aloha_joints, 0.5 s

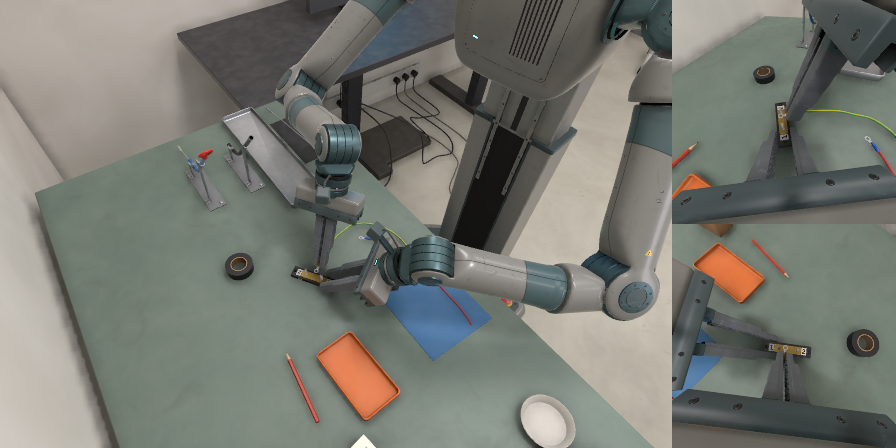R joints 38 22 -57 113 -148 95 39, 566 -47 48, 33 15 -93, 43 -90 0, 4. L joints 24 24 -44 105 -131 60 -19, 573 -8 20, 30 -65 -69, -90 -43 1, 24. Torso joints 835. Camera 896 358 809, -43 -46 -78, -74 68 0
[0.424, 0.427, -0.776, 1.831, -2.284, 1.045, -0.327, 0.19, 0.662, 0.385, -0.996, 1.970, -2.579, 1.663, 0.684, 0.03, 0.835]

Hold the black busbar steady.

[0.423, 0.429, -0.775, 1.835, -2.286, 1.046, -0.326, 0.08, 0.838, 0.378, -1.072, 1.788, -2.304, 1.742, 0.685, 0.00, 0.835]
